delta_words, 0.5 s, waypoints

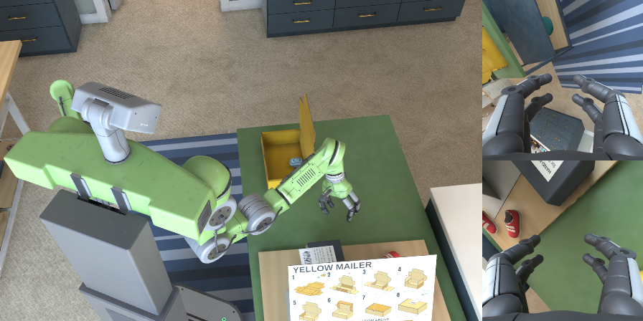R 266 1424 917, 17 95 -25, -78 29 55, 67, tips 19 -42 146, 18 42 146, -18 42 146, -18 -42 146. L -563 1400 1334, 57 82 7, -80 53 29, 33, tips 18 24 146, 18 -24 147, -18 -24 146, -18 24 146. Base. Camera 2350, -4 78 63, 100 5 0

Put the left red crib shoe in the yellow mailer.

R right 142 down 1 near 140 tipaway 16 cw 18 tipleft 8 open 1t500500500i500500500m500500500r500500500 L right 1 up 1 near 1 tipaway 0 close 1i500499500m500500500r500500500 B500500500
